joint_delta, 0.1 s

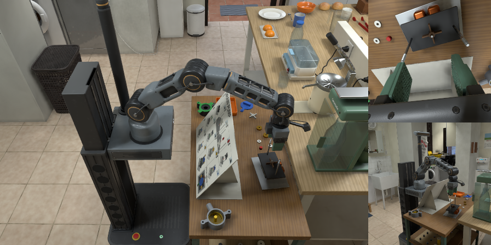R joints 16 45 65 0 70 -16, 616 -154 1080, 1 0 -100, 1 -100 0, 62. Torso joints 585. Base. Camera 301 -969 1964, -4 72 -69, 100 2 -4

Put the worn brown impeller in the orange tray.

R505524485500490433500 B500500500
